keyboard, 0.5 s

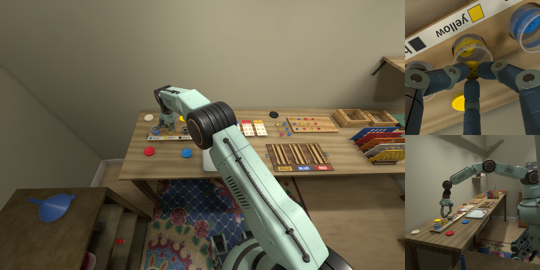R -187 649 575, -11 98 18, -59 -21 78, 11, tips 0 -13 145, 13 7 145, -12 6 145. Base. Camera 734, 0 79 62, 100 0 0

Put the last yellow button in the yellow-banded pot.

> a3 f2 w2 x11 middle 1 0 0
